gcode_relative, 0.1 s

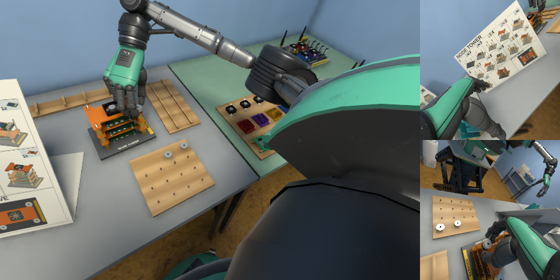R 492 -227 122, -1 3 -100, -52 86 3, 29, tips 15 24 125, 24 69 125, 6 69 126, -10 40 66, -21 38 59. L 383 372 213, 0 0 -100, -88 48 0, 96, tips 15 12 123, 21 -106 124, 4 -106 125, -13 -107 122, -28 -104 102. Base. Head -46 46. Camera 112 -58 483, 38 -50 -78, -71 -70 10

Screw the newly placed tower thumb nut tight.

T1 G91 G1 X0.6 Y0.1 Z0.1 A0.2 B0.0 C1.4 S29.7
